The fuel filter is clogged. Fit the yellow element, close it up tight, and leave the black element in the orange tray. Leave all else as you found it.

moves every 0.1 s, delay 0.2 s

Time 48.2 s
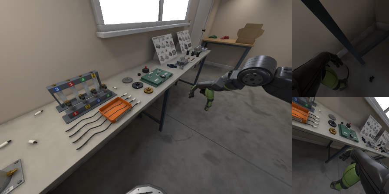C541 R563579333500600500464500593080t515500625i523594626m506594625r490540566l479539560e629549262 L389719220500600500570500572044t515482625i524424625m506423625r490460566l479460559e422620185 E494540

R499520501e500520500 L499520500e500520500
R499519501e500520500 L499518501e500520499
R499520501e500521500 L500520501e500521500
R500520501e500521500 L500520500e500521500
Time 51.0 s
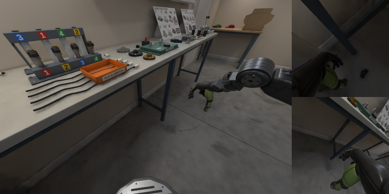C541 R564579334500600500464500593080t515500625i523594626m506594625r490540566l479539560e629549263 L389719220500600500570500572044t515482625i524424625m506423625r490460566l479460559e422621185 E494540

R500518501e500520500 L500518500e499519498
R500514501e500519500 L500514500e499518496
R499510501e500514500 L500510500e499513497
R499507501e500508500 L500507500e500508499
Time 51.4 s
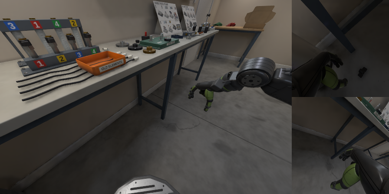C541 R564579334500600500464500593080t515500625i523594626m506594625r490540566l479539560e628548263 L389718220500600500570500572044t515482625i524424625m506423625r490460566l479460559e422620184 E494540

hold
hold
hold
R500501500
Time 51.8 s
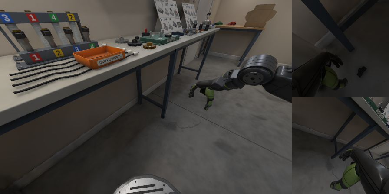C541 R563577334500600500464500593080t515500625i523594626m506594625r490540566l479539560e628547263 L389717220500600500570500572044t515482625i524424625m506423625r490460566l479460559e422618184 E494540

hold
L500501501
L496505503500496500500
L492510506500490501500
L488515510501485502500
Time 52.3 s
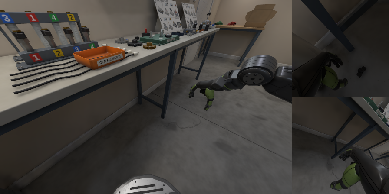C541 R563578334500600500464500593080t515500625i523594626m506594625r490540566l479539560e628547263 L389718221500600500568500573044t515482625i524424625m506423625r490460566l479460559e422619185 E494540

L485520513501482502500
L486522513501482501500
L489522511501483501500
L492520507500485501500
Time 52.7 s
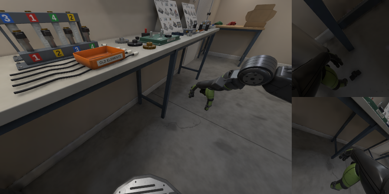C541 R563578334500600500464500593080t515500625i523594626m506594625r490540566l479539560e628547263 L383726226497600502548500588044t515482625i524424625m506423625r490460566l479460559e423626198 E494540

L496517503500489501500
L499511501500494501500
hold
hold
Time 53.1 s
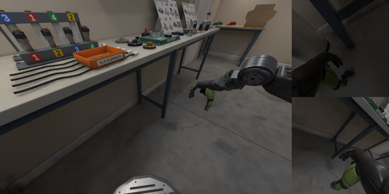C541 R563578333500600500464500593080t515500625i523594626m506594625r490540566l479539560e629547263 L381734227495600502533500595044t515482625i524424625m506423625r490460566l479460559e422630210 E494540

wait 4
L499500500
hold
L499500500
hold
hold
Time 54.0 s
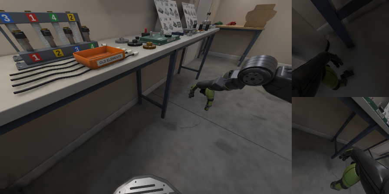C541 R563578333500600500464500593080t515500625i523594626m506594625r490540566l479539560e629547263 L381734227495600501533500595044t515482625i524424625m506423625r490460566l479460559e422630210 E494540

L500508499
L500517498500501499500
L500519499
L500517499499501499500
L500514500
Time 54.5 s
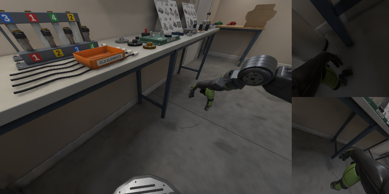C541 R563578333500600500464500593080t515500625i523594626m506594625r490540566l479539560e629547263 L381740227496600502533500594044t515482625i524424625m506423625r490460566l479460559e422631217 E494540

L500511500
hold
hold
L500500500
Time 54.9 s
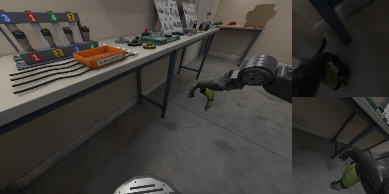C541 R563578333500600500464500593080t515500625i523594626m506594625r490540566l479539560e628547262 L381744227496600501534500594043t515482625i524424625m506423625r490460566l479460559e421631226 E494540

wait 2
Lt500493500i500506500m500506500
Lt500487500i500512500m500512500
Li500512500m500512500
Lt501486499i500512500m500512500
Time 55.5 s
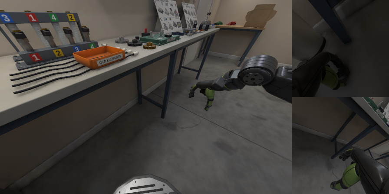C541 R563578333500600500464500593080t515500625i523594626m506594625r490540566l479539560e628547262 L380744227497600501534500594035t514480625i524430625m506429625r490460566l479460559e421631226 E494540

Lt501492498i500502499m500502499
Lt502484496i499505499m500505498r500500497l500500498
Lt502478493i498508497m500508496
Li498512496m500510496r500500497l501500497
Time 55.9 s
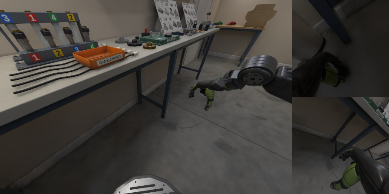C541 R563578333500600500464500593080t515500625i523594626m506594625r490540566l479539560e629547262 L381744227497600501534500594016t515469624i524438625m506437625r490460566l478460559e421631226 E494540

Lt501489496i499509497m500507497r500500497
Lt501489497r500500497l501499498
Lm499506498r500500497l500499498
Li499507498r500500497l500500498
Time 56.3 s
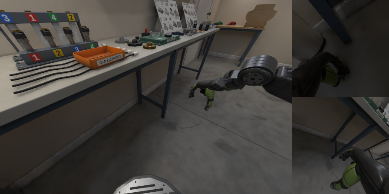C541 R563578333500600500464500593080t515500625i523594626m506594625r490540566l479539560e629547263 L381744227496600501534500594014t515468624i524439625m507439624r490460562l479460556e421631226 E494540

Lt501487496l500500498
Lr500499497l500499498
L500498500
L500495500
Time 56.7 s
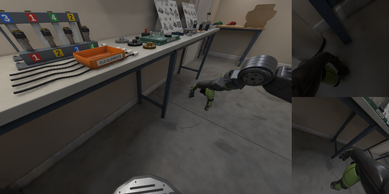C541 R563578333500600500464500593080t515500625i523594626m506594625r490540566l479539560e628547262 L381744227496600501534500594014t515468624i524439625m506439625r490460558l479459553e421631226 E494540

L500492500r499499499l500499498
L500489499500501500500
L500482499500504499500
L502476498500507499500r500498499
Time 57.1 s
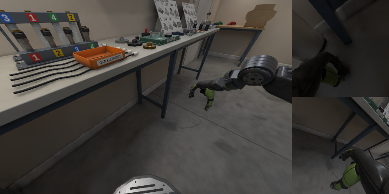C541 R563578333500600500464500593080t515500625i523594626m506594625r490540566l479539560e629547262 L381741227496600501534500594014t515468624i524439625m506439625r490459557l478458551e422631219 E494540

L505471496500511499500t502487496i498508497m500507497e500490455
L509469494499515499500t502484495i498509497m500508497e499486453
L512469491499517499500t502482494i498510496m500509496
L515470489499517499500t502481493
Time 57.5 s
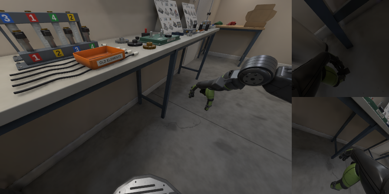C541 R563578333500600500464500593080t515500625i523594626m506594625r490540566l479539560e629547263 L383729225498600501549500587014t515468624i523439625m506439625r490457556l478458551e422627201 E494540

L515473488499516499500
L512479491500514499500t502481494i499510497
L507488495500509499500
hold
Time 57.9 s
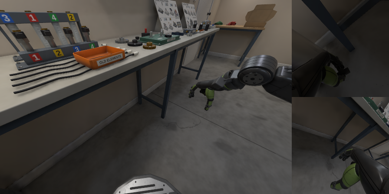C541 R563578334500600500464500593080t515500625i523594626m506594625r490540566l479539560e628547263 L389718221499600500568500574014t515468624i523439625m507439624r490457556l478458550e423619185 E494540

L500500500
hold
hold
R499498501 L500498500
R499495501e500495500 L500495500e498494500
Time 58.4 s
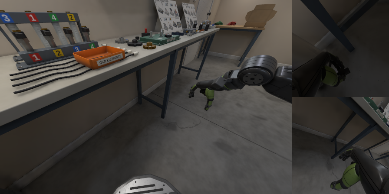C541 R563578334500600500464500593080t515500625i523594626m506594625r490540566l479539560e628547263 L389717220500600500570500571014t515468624i524439625m507439624r490457556l478458550e422619183 E494540

R500490501e500491499 L500491500e498489501
R500487501e501487499 L499487500e499486501
R500485500e500484499 L500484500e500484500
R499481500e500481499 L500481500e500481500
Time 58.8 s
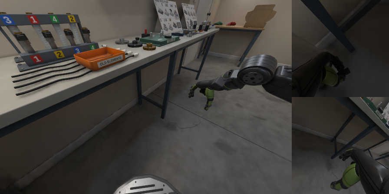C541 R563578334500600500464500593080t515500625i523594626m506594625r490540566l479539560e628546263 L389717220500600500570500572014t515468624i524439625m507439624r490457556l478458550e422618183 E494540

R499477501e500479500 L500478500e500479499
R500474501e500478501 L500475500e500478497
R500476501e500479500 L500475500e500478497
R500478501e500480500 L500477500e500479499
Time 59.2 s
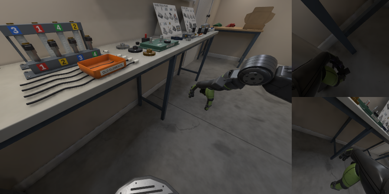C541 R563577334500600500464500593080t515500625i523594626m506594625r490540566l479539560e628546263 L389716220500600500570500572014t515468624i524439625m507439624r490457556l478458550e422617183 E494540

R499479501e500480500 L500479500e500479500
R499479501e500479499 L500480500e500479501
R499478500e500478499 L500478500e500478500
R500477501e500478499 L499477501e500478499
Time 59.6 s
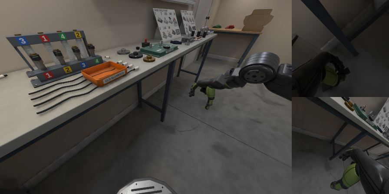C541 R563576334500600500464500593080t515500625i523594626m506594625r490540566l479539560e628546263 L390715220500600500570500572014t515468624i524439625m507439624r490457556l478458550e422616183 E494540

R500479501e500479499 L499479500e500479500
R499479501e500480500 L500479500e500479500
R499479501e500480499 L500479501e500479500
R500480501e500480499 L500480500e500480500
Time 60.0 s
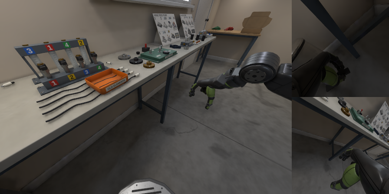C541 R563576334500600500464500593080t515500625i523594626m506594625r490540566l479539560e628546263 L389715220500600500570500572014t515468624i524439625m507439624r490457556l478458550e422616182 E494540

R500481501e500480499 L500481500e500480500
R500480500e500480499 L500480500e500480500
R499480500e500480499 L500480501e500480500
R499480501e500481500 L500480501e500480500
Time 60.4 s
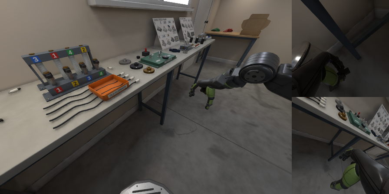C541 R563576334500600500464500593080t515500625i523594626m506594625r490540566l479539560e628546263 L389715220500600500570500572014t515468624i524439625m507439624r490457556l478458550e422617182 E494540

R499479501e500480500 L500479500e500480499
R500481501e500481500 L499480500e501480500
R500480501e500480500 L499480500e501480500
R500480501e500480499 L500480501e500480500
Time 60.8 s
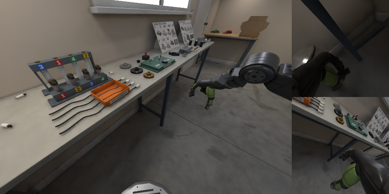C541 R563576333500600500464500593080t515500625i523594626m506594625r490540566l479539560e628546263 L389715220500600500570500572014t515468624i524439625m507439624r490457556l478458550e422616182 E494540

R499480501e500480500 L500481500e500480500
R499479501e500480500 L500480500e500479500
R499478501e500479500 L500478500e500479500
R500479501e500479499 L500478500e500479499
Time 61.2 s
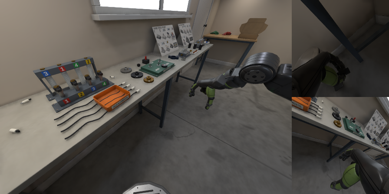C541 R563576334500600500464500593080t515500625i523594626m506594625r490540566l479539560e628546263 L389715220500600500570500572014t515468624i524439625m507439624r490457556l478458550e422617183 E494540

R500479501e500480499 L500479500e500480500
R499479501e500480500 L500480501e500480500
R499480501e500480500 L500480501e500480501
R499480501e500480499 L499480501e500480501
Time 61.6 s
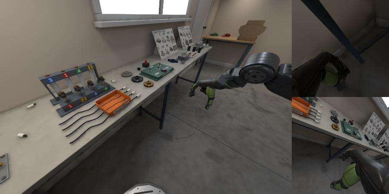C541 R564576334500600500464500593080t515500625i523594626m506594625r490540566l479539560e628546263 L390715220500600500570500572014t515468624i524439625m507439624r490457556l478458550e422616182 E494540

R500480500e500480499 L499480500e500480500
R500480500e500480499 L500479500e500480500
R499479501e500480500 L500479500e500479499
R499480502e500480501 L500480500e500480500
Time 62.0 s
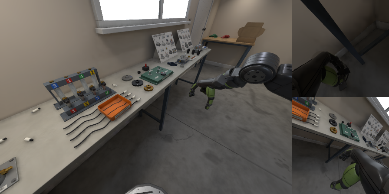C541 R564576333500600500464500593080t515500625i523594626m506594625r490540566l479539560e628546263 L389715220500600500570500572014t515468624i524439625m507439624r490457556l478458550e422616182 E494540

R499481501e500480500 L500481500e500481501
R500484501e501481499 L500483501e500481502
R500487501e501483499 L500487501e501484504
R499491501e500488499 L499491501e501489502
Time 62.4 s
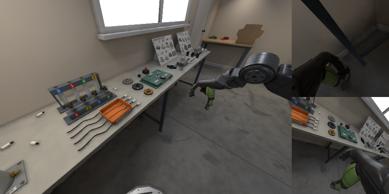C541 R563576333500600500464500593080t515500625i523594626m506594625r490540566l479539560e628546263 L390716220500600500570500572014t515468624i524439625m507439624r490457556l478458550e422617183 E494540

R499495501 L500495501e500495500
hold
hold
hold
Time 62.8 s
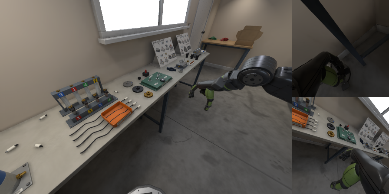C541 R563578333500600500464500593080t515500625i523594626m506594625r490540566l479539560e628547262 L390717220500600500570500572014t515468624i524439625m507439624r490457556l478458550e422618183 E494540

B500500503
B500500511
B500500520
B500500529
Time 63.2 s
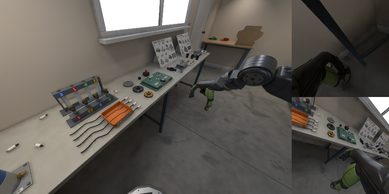C541 R563578333500600500464500593080t515500625i523594626m506594625r490540566l479539560e628547263 L390717220500600500570500572014t515468624i524439625m507439624r490457556l478458550e422618183 E494540

B500500538
B500501546
B500501553
L499499500 B500501559
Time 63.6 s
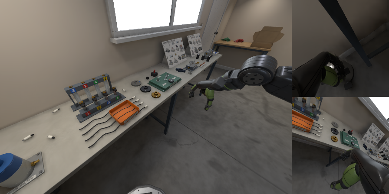C541 R563578333500600500464500593080t515500625i523594626m506594625r490540566l479539560e628547263 L389717220500600500570500572014t515468624i524439625m507439624r490457556l478458550e422618183 E494540

B500500566
B500500571
B500501575
B499501579
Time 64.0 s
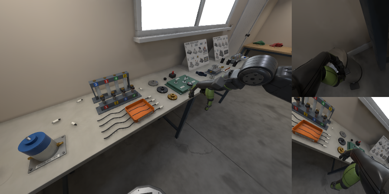C541 R563578333500600500464500593080t515500625i523594626m506594625r490540566l479539560e628547263 L389717220500600500570500572014t515468624i524439625m507439624r490457556l478458550e422618183 E494540

B499501581
B500500581
B500500581
R500499501 B500501581
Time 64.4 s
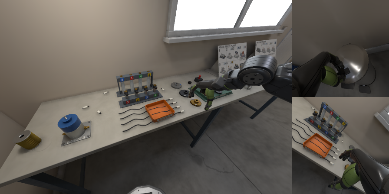C541 R563578333500600500464500593080t515500625i523594626m506594625r490540566l479539560e629547263 L390717220500600500570500572014t515468624i524439625m507439624r490457556l478458550e422618183 E494540

B500501580
Lt502482494m499509496 B500501576
B500501572
B500500568
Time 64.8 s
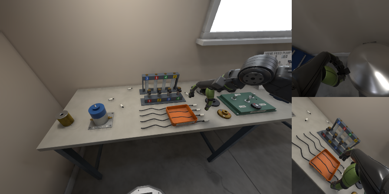C541 R563578333500600500464500593080t515500625i523594626m506594625r490540566l479539560e628547262 L389717220500600500570500572014t515468624i524439625m507439624r490457556l478458550e422618183 E494540

B500500562
R500500501 B500500555
B500501547
B500501540
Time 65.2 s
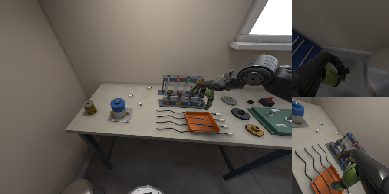C541 R563578333500600500464500593080t515500625i523594626m506594625r490540566l479539560e628547263 L389717220500600500570500572014t515468624i524439625m506439624r490457556l478458550e422618183 E494540

B500500532
B500500523
B500500514
hold
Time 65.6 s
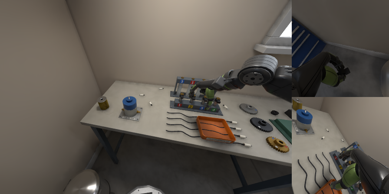C541 R563578333500600500464500593080t515500625i523594626m506594625r490540566l479539560e629547263 L390717220500600500570500572014t515468624i524439625m506439624r490457556l478458550e422618183 E494540

hold
L499498502500501500500 B500500500
L498491513500504500500
L497483525500508500500
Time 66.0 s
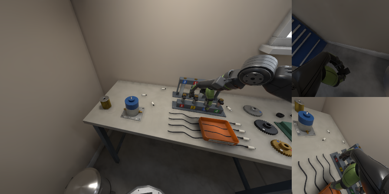C541 R563578333500600500464500593080t515500625i523594626m506594625r490540566l479539560e628547263 L389716220500600500570500571014t515468624i524439625m506439624r490457556l478458550e422618183 E494540

L495476537500511499500
L494472543500511499500e483501511
L494470546500511500500e482502515
L493470546500511500500e483502518
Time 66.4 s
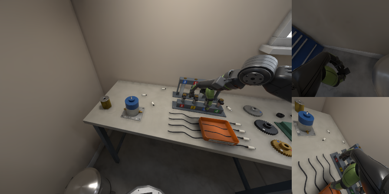C541 R563578333500600500464500593080t515500625i523594626m506594625r490540566l479539560e628547263 L388707234500600500579500561014t515468624i524439625m506439624r490457556l478458550e417618186 E494540

L493470546500511500500e484503520
L494470545500510500500e483503522
L494470545500510500500
L494469545500511500500
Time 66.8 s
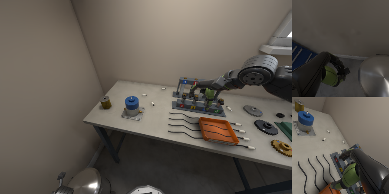C541 R563578333500600500464500593080t515500625i523594626m506594625r490540566l479539560e629547262 L385694254500600500588500547014t515468624i524439625m506439624r490457556l478458550e410619194 E494540

L495468543500511500500
L496465541500511500500
L498461539500510500500e482497525
L501458535500510499500e482495525
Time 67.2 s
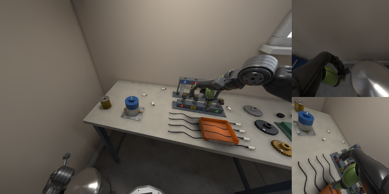C541 R563578333500600500464500593080t515500625i523594626m506594625r490540566l479539560e629547262 L383680272500600500595500532014t515468624i524439625m506439624r490457556l478458550e404620205 E494540

L503456531500511499500e484494522
L504455527500511500500e486493521
L504462520500508500500e488494517
L503470513500506500500
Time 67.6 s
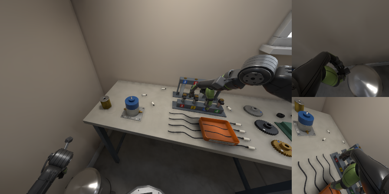C541 R563578333500600500464500593080t515500625i523594626m506594625r490540566l479539560e629547262 L384661286500600500599500517014t515468624i524439625m506439624r490457556l478458550e396618215 E494540

L503475511500506500500e488492512
L504473513501506500500e464467518
L507464514501508499500e445440527
L507453514500509499500e448430531
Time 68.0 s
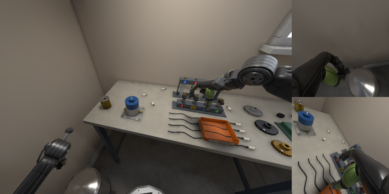C541 R563578333500600500464500593080t515500625i523594626m506594625r490540566l479539560e628547262 L386649292500600500600500507014t515468624i524439625m506439624r490457556l478458550e388611222 E494540

L508449513499510499500e464436530
L509448513500511500500t501482494i499509497e476443525
L510449513500512500500e484451521
L509450513500512499500e489458516
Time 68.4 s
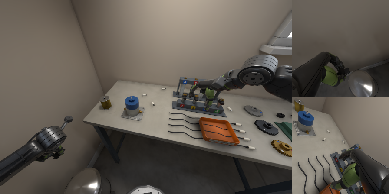C541 R563578333500600500464500593080t515500625i523594626m506594625r490540566l479539560e629547262 L390628298499600500600501492014t515468624i524439625m506439624r490457556l478458550e371584234 E494540

L510456512500511499500e493465514
L511460511500511499500e496468513
L513463511500510499500e498471514
L518467510500509500500e500474517
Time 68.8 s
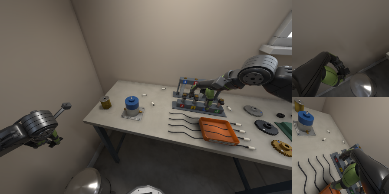C541 R563578333500600500464500593080t515500625i523594626m506594625r490540566l479539560e629547262 L394609303500600500597500475014t515468624i524439625m506439624r490457556l478458550e368568241 E494540

L523472509500509500500e503474521
L526475510501509500500e504475522
Re500501500 L535477510501511500500e509475528
R502499499 L544478510500513500500e514472535
